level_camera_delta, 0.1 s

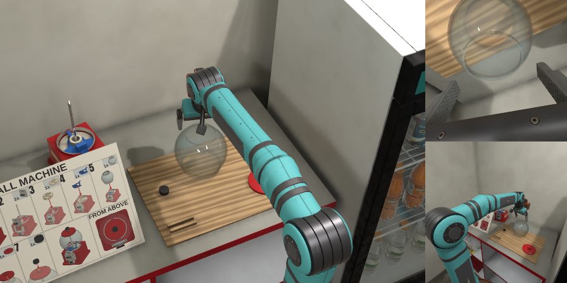R -10 1382 1404, -6 94 34, -99 0 -17, 110. Base. Camera 1569, 1 72 69, 100 -2 0

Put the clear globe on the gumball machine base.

R500527500 B500500500
